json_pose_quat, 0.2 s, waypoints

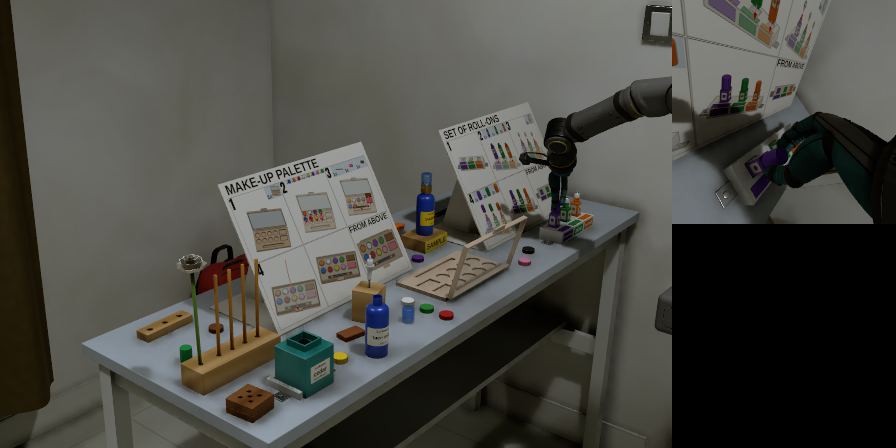R 526 -56 89, -1 0 -100, 30 -96 -1, 28, tips 12 19 104, 17 60 105, 4 60 106. Base. Camera -367 1739 739, 62 -70 -34, -75 -67 0
{"arm": {"position": [0.526, -0.056, 0.089], "rotation": [0.003, -0.989, -0.150, 0.005], "gripper": 0.028, "thumb": [0.012, 0.019, 0.104], "index": [0.017, 0.060, 0.105], "middle": [0.004, 0.060, 0.106]}, "base": [0.000, 0.000, 0.000]}

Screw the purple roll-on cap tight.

{"arm": {"position": [0.525, -0.054, 0.089], "rotation": [0.003, -0.886, -0.463, 0.002]}}
